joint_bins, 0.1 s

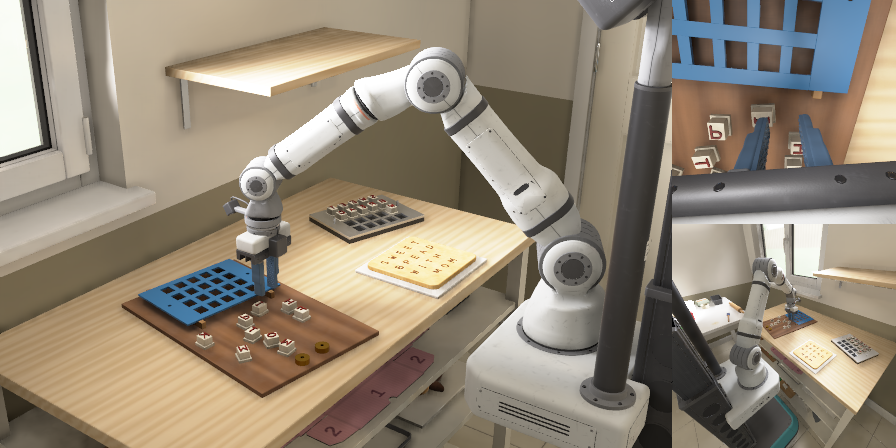R joints -24 34 94 0 52 25, 580 233 61, 0 -1 -100, -1 -100 1, 29. Torso joints 405. Base. Camera -370 1370 834, 52 -76 -40, -82 -57 0

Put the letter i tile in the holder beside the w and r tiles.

127 129 127 129 126 130 67 128 128 128 128
